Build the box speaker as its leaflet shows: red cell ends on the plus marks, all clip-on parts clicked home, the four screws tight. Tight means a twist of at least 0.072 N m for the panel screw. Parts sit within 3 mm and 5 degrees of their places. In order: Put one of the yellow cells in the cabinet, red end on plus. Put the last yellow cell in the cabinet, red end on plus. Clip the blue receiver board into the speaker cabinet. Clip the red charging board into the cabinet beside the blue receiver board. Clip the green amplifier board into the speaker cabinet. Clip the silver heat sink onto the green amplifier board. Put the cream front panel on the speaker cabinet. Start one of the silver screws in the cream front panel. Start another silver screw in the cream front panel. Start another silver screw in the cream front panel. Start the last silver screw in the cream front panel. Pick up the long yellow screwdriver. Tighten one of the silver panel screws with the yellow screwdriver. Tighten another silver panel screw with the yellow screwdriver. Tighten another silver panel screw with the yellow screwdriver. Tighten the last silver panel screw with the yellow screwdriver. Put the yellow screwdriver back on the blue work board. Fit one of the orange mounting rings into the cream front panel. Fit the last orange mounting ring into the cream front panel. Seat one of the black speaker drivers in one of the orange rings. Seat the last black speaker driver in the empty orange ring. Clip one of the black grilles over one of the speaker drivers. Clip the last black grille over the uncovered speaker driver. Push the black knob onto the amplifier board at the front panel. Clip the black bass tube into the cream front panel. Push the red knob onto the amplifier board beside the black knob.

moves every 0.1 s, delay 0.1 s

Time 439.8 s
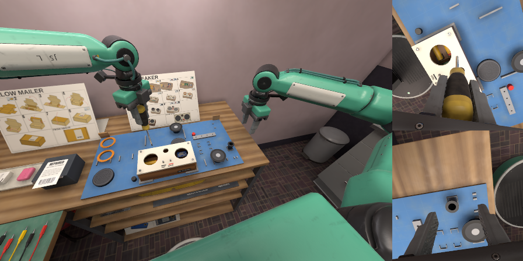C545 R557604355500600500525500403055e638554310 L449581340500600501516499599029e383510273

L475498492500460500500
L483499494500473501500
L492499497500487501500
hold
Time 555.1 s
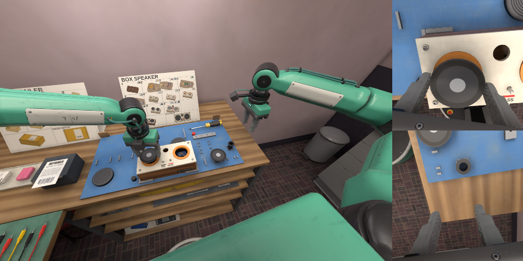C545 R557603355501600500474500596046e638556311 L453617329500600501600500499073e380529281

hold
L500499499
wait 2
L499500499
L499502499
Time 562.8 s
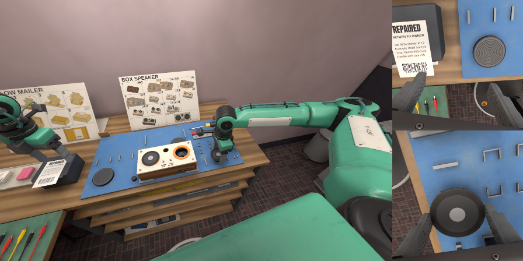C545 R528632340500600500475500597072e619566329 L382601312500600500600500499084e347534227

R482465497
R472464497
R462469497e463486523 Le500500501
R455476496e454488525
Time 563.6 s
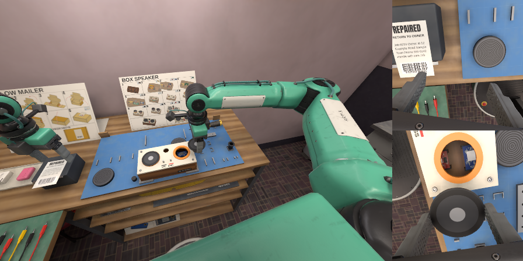C545 R499611338501600500476500597072e592556343 L382601312500600500600500499084e347533227

R472506497
R486519498
R496520499
R500514499
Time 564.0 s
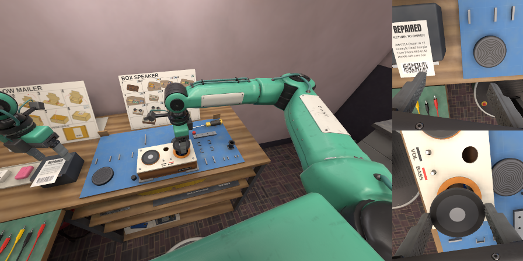C545 R486613337501600500475500597072e579557347 L382599312500600500600500499084e347533226

R501506499 L501499499
hold
hold
hold
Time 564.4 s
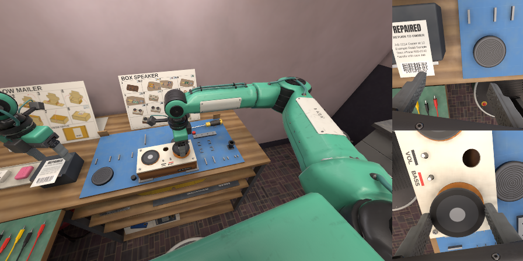C545 R486617337500600500475500597072e578559347 L382599312500600500600500499084e347533226

hold
hold
R502499500
hold
hold
R501499499
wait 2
R501500499
R501502500501500501500
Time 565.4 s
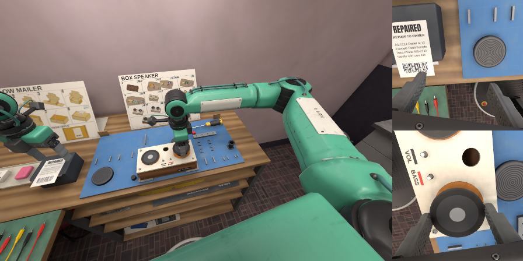C545 R486617337500600500475500597072e578559347 L382599312500600500600500499084e347533226

R501504500
R501505500500500501500
R500505499
R500504499500500501500
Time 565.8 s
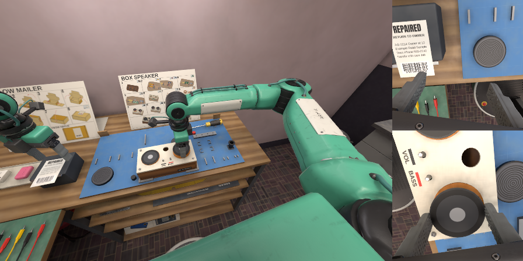C545 R486619337499600501475499597072e579560347 L382599312500600500600500499084e347533226

R501504499
R502504500
R501505500
R501505500
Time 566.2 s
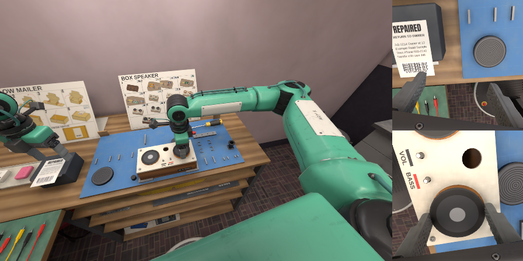C545 R486621337499600501475499597072e579562347 L382599312500600500600500499084e347533226

R501504499
R501499499
hold
hold
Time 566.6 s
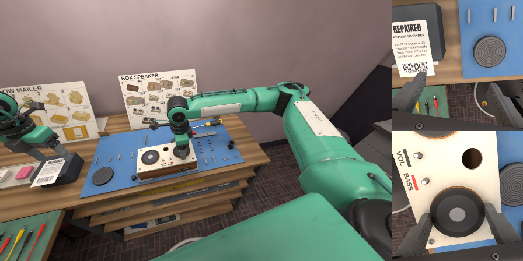C545 R486622337499600501475499597072e579563347 L382599312500600500600500499084e347533226

hold
hold
hold
R501499499500500500512
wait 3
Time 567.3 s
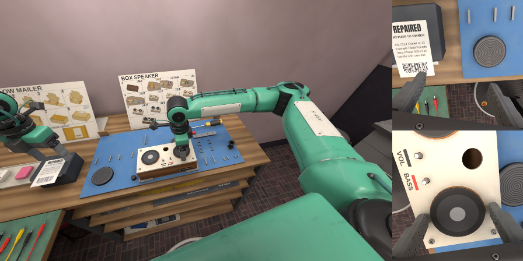C545 R486622337499600501475499597084e579563347 L382599312500600500600500499084e347533226

hold
R501495500
R501490500500499500500
R499485507500489500500
R496483517501474500514
R493487526501461500500
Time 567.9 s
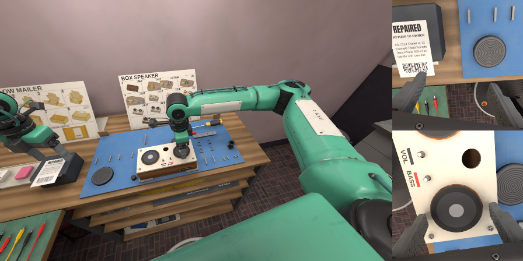C545 R485618339499600500464499593085e578560347 L382599312500600500600500499084e347533226

R492496532500452499500e490498503
R492502535500448499500e488500502
R492503536500447500500e488500502
R493509531501453500500
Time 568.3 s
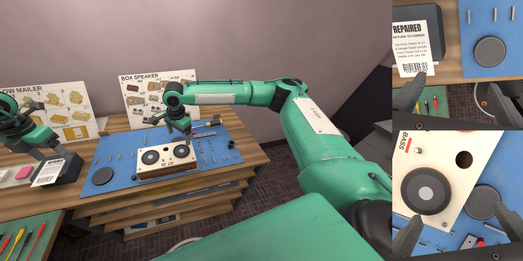C545 R481617353500600500412500548098e574559348 L382600312500600500600500499084e347533226

R494517526501461500500
R496526516501475500500
R499531507501489500500
R501528500
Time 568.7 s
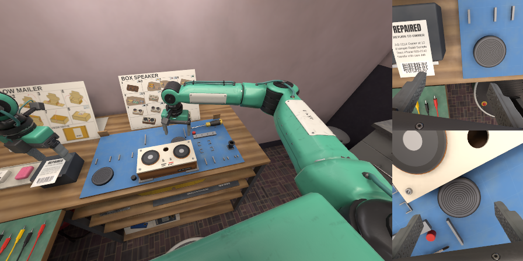C545 R479625363500600500400500501098e570565348 L382600312500600500600500499084e347533226

R501519499
R501510499
hold
R501500499
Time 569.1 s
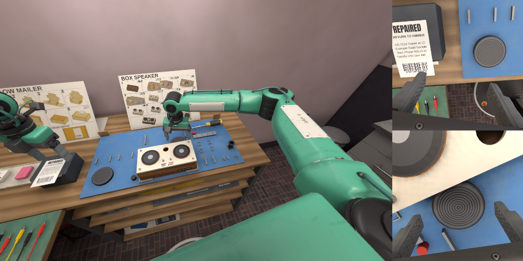C545 R479633363500600500400500501098e570568348 L382600312500600500600500499084e347533226

hold
Re499497500 Le500494504
R501501499
R501504500
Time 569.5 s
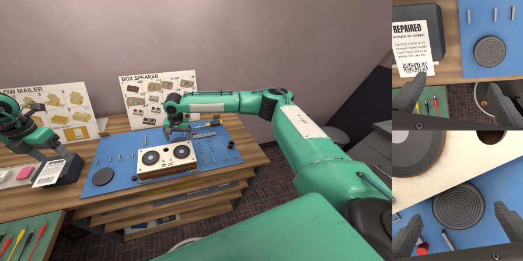C545 R479635363500600500400500501098e570569348 L382601312500600500600500499084e347534226

R501510500
R500512501500501501500
R500512500
R501509499
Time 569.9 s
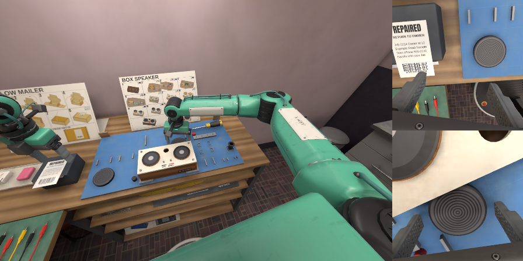C545 R479640363500600500400500501098e570571347 L382602312500600500600500499084e347533227

R501505499
hold
hold
R501499500500500500460
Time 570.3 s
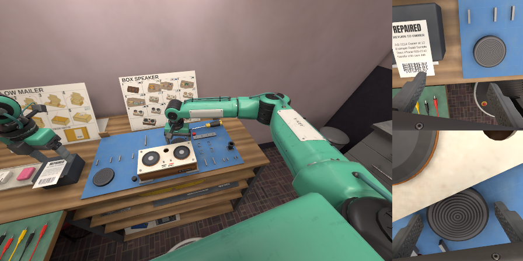C545 R479642363500600500400500502098e570573347 L382602312500600500600500499084e347533227

R501499500500500500460
R501499499500500500460
R501499499500500500490
R501499499500500500490
R501499499500500500490
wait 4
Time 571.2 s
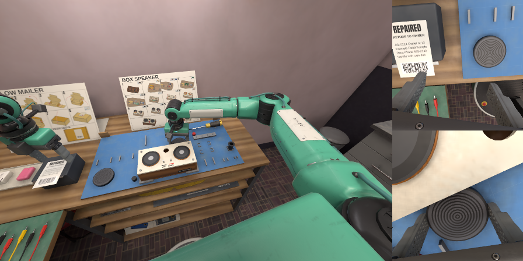C545 R479642363500600500400500502080e570573347 L382602312500600500600500499084e347533227

R501494499
R501487499
R501476499
R501468499
R501463500
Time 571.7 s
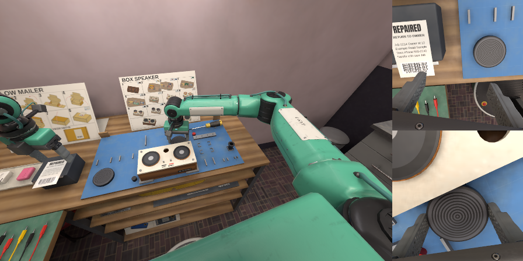C545 R479637363500600500400500502080e570571347 L382602312500600500600500499084e347533226

R502462498e502481501
R505467487501500500500e506483500
R508476474502500500500e509486499 Le501501504
R511488461504500500500
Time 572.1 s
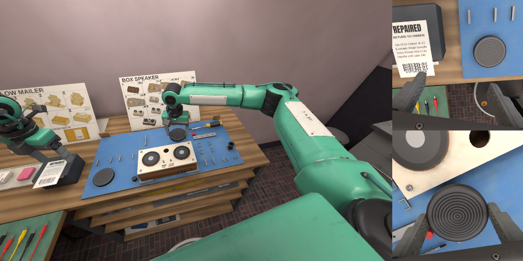C545 R479622361500600501400500502080e572564348 L382602312500600500600500499084e347533227

R512496453505500500500
R512499455504500500500
R510502463503500500500
R508503475502500500500
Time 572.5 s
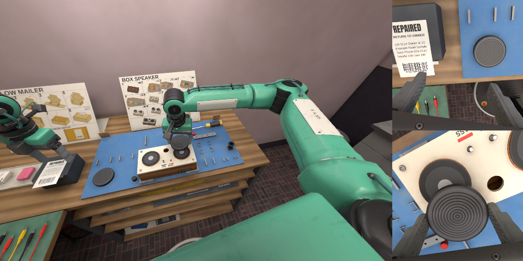C545 R484619344499600508400499502080e577561347 L382602312500600500600500499084e347533227

R505502485
R503501492
hold
hold
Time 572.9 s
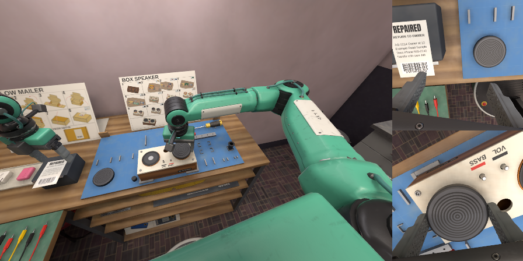C545 R486620336499600509400499502080e578562347 L382602312500600500600500499084e347533227

hold
R500502500
R500506501499500500500
R500507501498500499500
R501506500
